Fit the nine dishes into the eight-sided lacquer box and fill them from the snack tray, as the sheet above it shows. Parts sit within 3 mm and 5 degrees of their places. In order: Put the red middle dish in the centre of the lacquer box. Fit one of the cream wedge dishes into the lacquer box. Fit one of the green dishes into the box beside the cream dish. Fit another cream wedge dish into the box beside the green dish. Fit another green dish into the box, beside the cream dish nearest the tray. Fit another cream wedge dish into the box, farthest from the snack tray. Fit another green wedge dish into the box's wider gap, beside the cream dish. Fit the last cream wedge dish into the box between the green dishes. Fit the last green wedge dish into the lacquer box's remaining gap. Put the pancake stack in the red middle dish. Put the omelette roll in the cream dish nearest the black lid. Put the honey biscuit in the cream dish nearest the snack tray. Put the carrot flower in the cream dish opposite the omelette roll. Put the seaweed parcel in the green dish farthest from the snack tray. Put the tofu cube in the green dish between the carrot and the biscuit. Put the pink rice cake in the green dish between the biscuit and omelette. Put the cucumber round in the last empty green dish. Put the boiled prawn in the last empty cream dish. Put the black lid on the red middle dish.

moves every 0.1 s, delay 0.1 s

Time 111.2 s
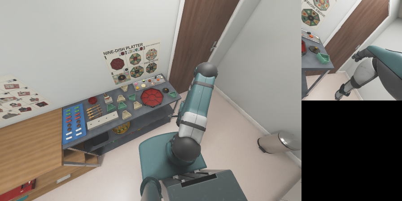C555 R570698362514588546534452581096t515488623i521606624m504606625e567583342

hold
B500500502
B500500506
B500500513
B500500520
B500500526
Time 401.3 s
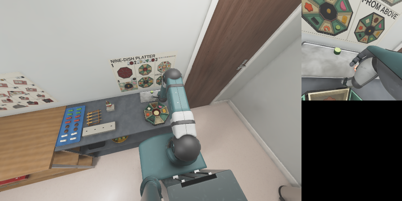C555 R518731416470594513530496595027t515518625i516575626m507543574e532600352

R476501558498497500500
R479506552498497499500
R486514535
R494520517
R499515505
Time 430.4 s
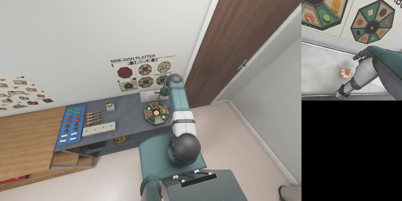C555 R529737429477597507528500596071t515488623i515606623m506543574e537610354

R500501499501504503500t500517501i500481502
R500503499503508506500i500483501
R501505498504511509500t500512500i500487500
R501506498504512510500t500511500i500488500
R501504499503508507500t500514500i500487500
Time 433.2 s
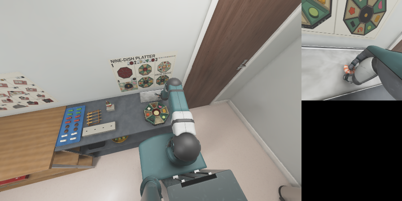C555 R529745429465592517544500590009t515530625i516564625m506544575e538618355

hold
Rt500506499i500496500
hold
Rt500506500i500496500
R501502500t499504500i500495500
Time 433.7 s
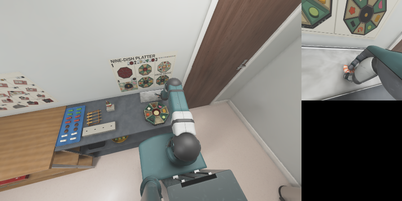C555 R528745429465592517544500590003t516534624i516561625m506544575e538618355

Rt499504500
Rt499502499i500498499m500500499
Rt499506498i501495498m500500498
Rt499507497i501495498m500500497
R501502501499499499500t499508498m500500497
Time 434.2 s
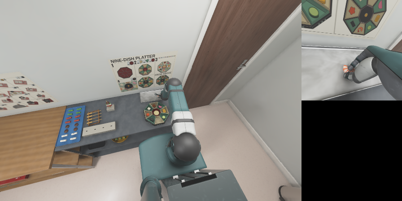C555 R529745429465592517544500590001t516535624i516558625m506544573e538618355

R500500502497494495500i501495499m500500497
R500498504495488490500m500500497
R499498506495482485500m500500497
R499499507495479484500t500504499i500496499m500500497
R499500505496481486500t501503499i500497499m500500497
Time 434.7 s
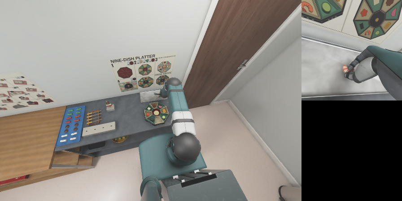C555 R529744430479598506526500597000t515536624i516559626m506544569e537617354

R500500504498486490500m500500499
R500500502500492495500
R500500501500497498500
R500500500500500500500
hold
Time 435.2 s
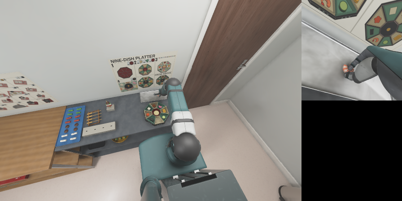C555 R529744431491600500509501600001t516535624i516559625m506544567e537618354

hold
Rt500503499i500498499
Rt500501500i500499500
Rt500498500i500502500
Rt500496500i500504500
Rt500495500i499505500
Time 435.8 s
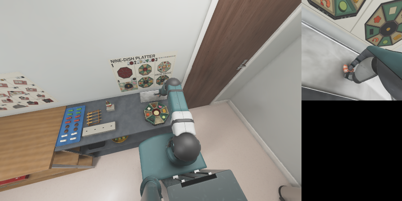C555 R529744431491600500509501600003t516534624i516560625m506544567e537618354

hold
Rm500500502
Rm500501503
R500499500m500501503
R500495500m500500502
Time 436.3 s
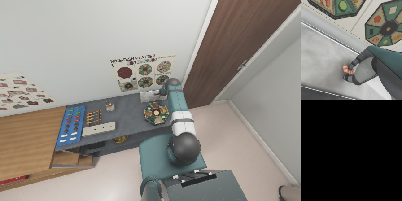C555 R529744431491600500509501600010t516530624i515565626m507545570e537618354

R500492500m500500502
R500491500m500500502
R500492500
Rm500500502
R500498500
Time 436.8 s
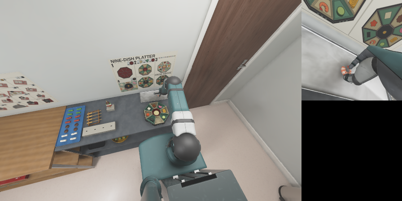C555 R529741431491600500509500600010t516530624i515565626m507545572e537615354

Rm500499501
Rm500499501
R500498500
R500491500
R500484500
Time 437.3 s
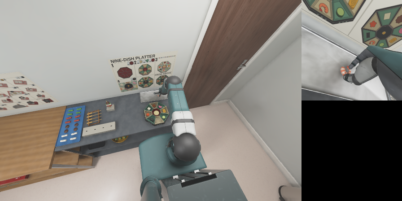C555 R529740431491600500509501600009t516530624i515565626m507544574e537614354

R500480500
R500483500
R500490500
hold
hold
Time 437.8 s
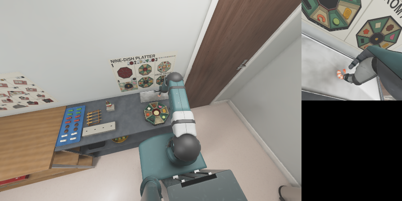C555 R529732431491600500509501600009t516530624i515565626m507544574e537606354

hold
Rt500497501i500503501
Rt499487502i499515502
Rt499473502i499529501
Rt500466499i500533498
Rt500471496i501525496
hold
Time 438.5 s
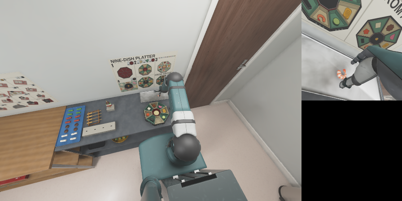C555 R529732431491600500509501600055t515500626i514597626m507544574e537606354

Rt500492498
hold
Rt500504501i500498501
R500507500500495496500t500511501i500489501
R501517500500489492500t500514501
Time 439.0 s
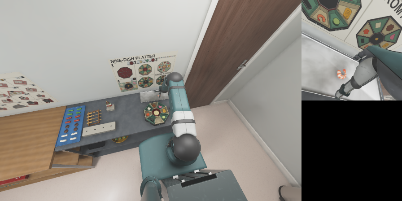C555 R529732431491600500509500600068t515491624i515604624m507544574e537606354

R501524499500488491500t500512498i500488498
R500526500501491494500t500510492i500488489
R500519500501495497500t501512485i501486483
R500509499t501510485i501489486
R500501500t501511490i501490493
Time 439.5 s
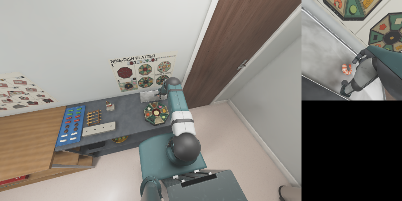C555 R530743431502600500493500600034t516512614i516579612m507544574e536616354

R500500500500500500500t501512495i501490498
hold
Rt501509499i501495500
Rt500501500i500499500
Rt500498499i501496498m500500499
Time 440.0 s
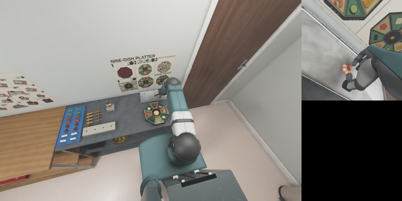C555 R530743431502600500493500600013t517527607i517568608m507544574e536617354

Rt500498500i500498500m499500500
Rt500502500
Rt500504500
Rt500504498i501495498m500500499
Rt500501500i500498500m501500500
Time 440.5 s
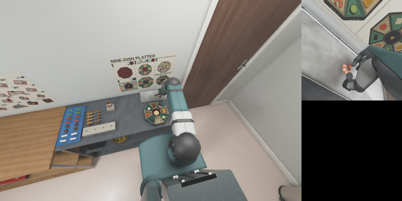C555 R530743431502600500493500600011t517528606i518565607m506543574e536617354

Rt501504499i501495498m500500498
Rt500500501i499502501m500500501
hold
hold
Ri500501500
R500501500
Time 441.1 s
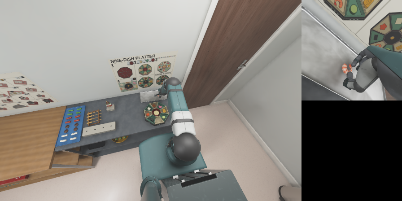C555 R530743431502600500493500600010t517529606i517565608m506543574e536617354

R500506500
R500511499
R500512499
R500511500
R500510500
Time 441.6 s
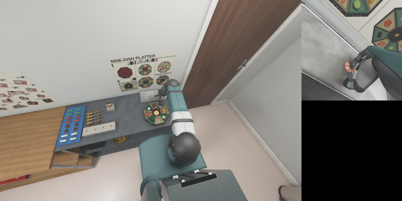C555 R530747431502600500493500600010t517529606i518565607m506543574e536620354

R500507500
R500503500
hold
hold
R500502500499500500500t500505500i500496501
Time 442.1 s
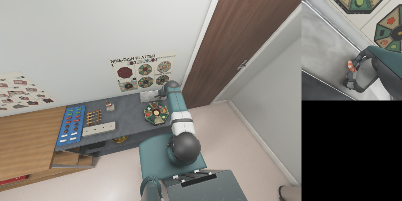C555 R530749431502600501493499600010t517529606i518564607m506543574e536623354

hold
R500502499i500496501
Ri500501500
Rt500497500i500499500
Rt500499499i500497499m500500498
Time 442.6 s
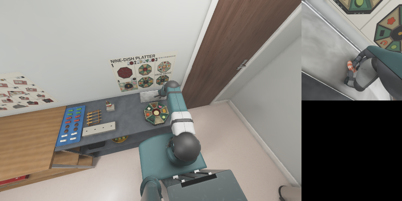C555 R530749431502600500493500600004t517534606i518562607m506543574e536623354

Rt501501499i501496499m500500497
Rm500500497
R500500498t500502499i500497499m500500497
R500497498t500502499i500497499m500500497
R500493499m500500497
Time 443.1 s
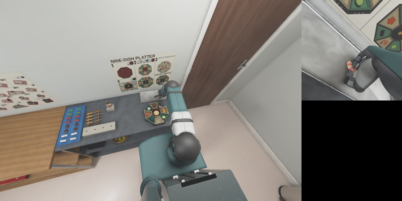C555 R530749431502600500493500600003t518533606i518559607m506543570e536623354

R500491500t500501500i500498500m500500497
R500492500m500501498
Rt500501500
Rm500500501
hold
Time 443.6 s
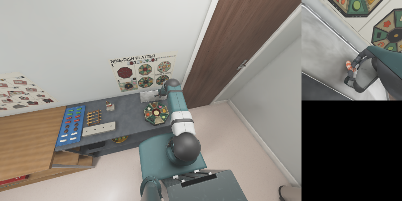C555 R530746431502600500493500600002t518534606i518559608m506544567e536620354

hold
R501492500
R500483500
R500474500
R500470498499498499500
R499470491495490493500
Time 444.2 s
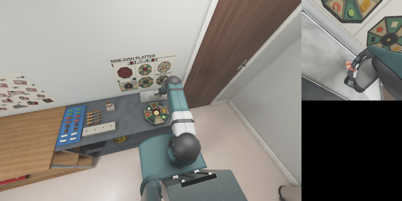C555 R530739431502600500493500600002t518534606i518559608m506544568e536614354

R498475482491481488500t500502499i500497499
R497484474487473484500
R497493469485467482500t500503499m500500499
R496498467484464482500i500496498m500501498
R496499467484463484500
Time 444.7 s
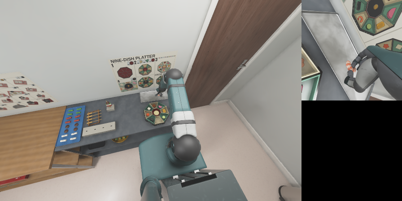C555 R530729419530595489456524586002t518534606i518558608m506544567e534599352

R496500466483462486500i501496498m500501498
R496500466483461488500
R496501466483461490500
R495501466483461492500
R495501466483460494500
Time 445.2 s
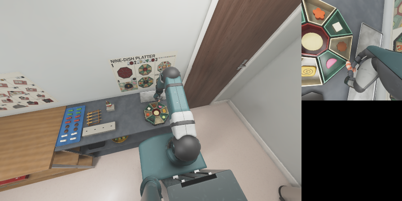C555 R528729400558582496421557523002t518534606i519558607m506545565e528595351

R495501465483460496500
R495501465483461498500
R496501465483461500500
R496502464482461502500
R496502464481461504500
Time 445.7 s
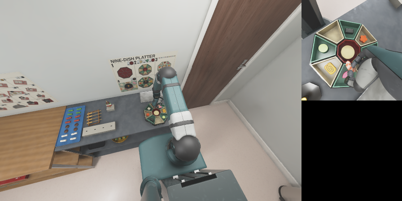C555 R526729383556582514432555451002t518534606i519558607m506545565e523594350

R496502464481461506500
R496501464481462508500
R496501463480463509500
R496501463479465511500
R497503465479467512500
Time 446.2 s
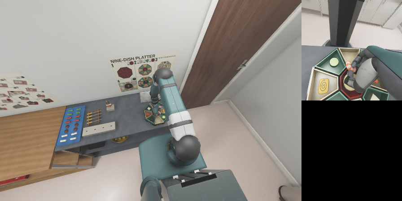C555 R523730365534593516473526407002t518534606i519558607m506545565e519594349

R498505468481470513500
R498514477486479510500
R499521487492488506500
R500516495
R500506499499499501500
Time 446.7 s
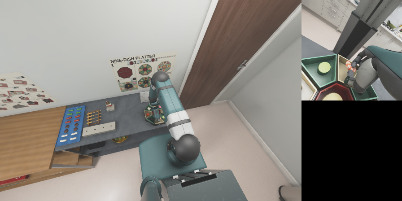C556 R521737352514599501510500400002t518534606i519558607m506545565e516603350

hold
hold
hold
hold
hold
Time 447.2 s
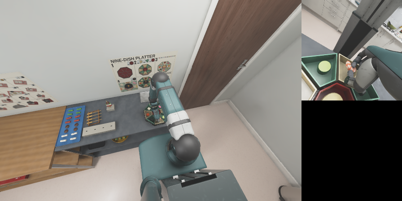C555 R521737353514599501510500400002t518534606i519558607m506545565e516603350

R500499501
hold
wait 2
R500504500
R499507501
R499509501
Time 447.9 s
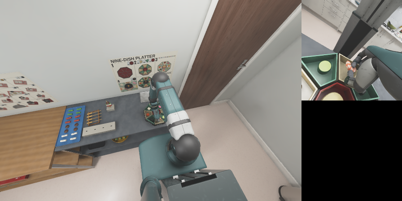C555 R521737353514599501510500400002t518534606i519558607m506545565e516603350

R500508500
R500505499
hold
R500500500
hold
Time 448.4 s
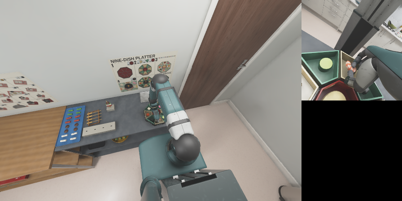C555 R521740353514599501510500400002t518534606i519558607m506545565e516606350

Rt501503499i500498499
Rt500501500i500499500
Rt500499500i500501500
Rt500496500i500503500
Rt500494501i500504499
hold
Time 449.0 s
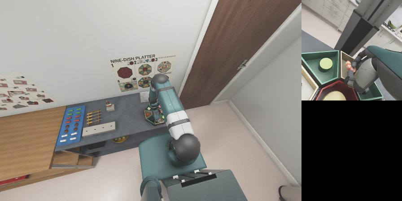C555 R521740353514599501510500400005t518532606i518560608m506545565e516606350

Rt500497500i500502500
hold
R500500500500500500500i500502501
R500495500i500501500
R500490500t499498501
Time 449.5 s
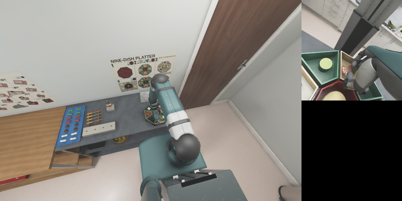C555 R521740353514599501510500400010t518529606i518563608m506545565e516605350

R500492500t500500501i500501500m500499503
Rt500501500i499501500m500499505
Rm500500506
Rt500501500m500500506
Rt500498500i500503500
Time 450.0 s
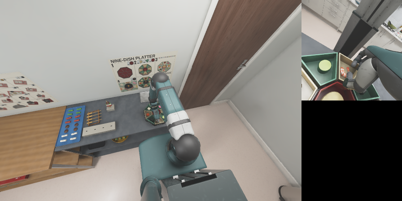C555 R521738353514599501510500400010t518529606i518564607m506544570e516604350

hold
Rm500500501
hold
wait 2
Rt502510504i503494502m499493498
hold
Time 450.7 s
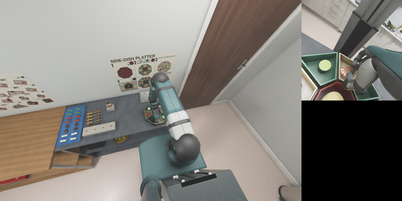C555 R521738353514599501510500400013t518527606i518567608m506544574e516604350

Rt501511503i502498503m499494499
Rt500506503i501510504m500497502
Rt499503503i501512504m500498503
Rt498501504i501512504m500498503
Rt498499504i501513502
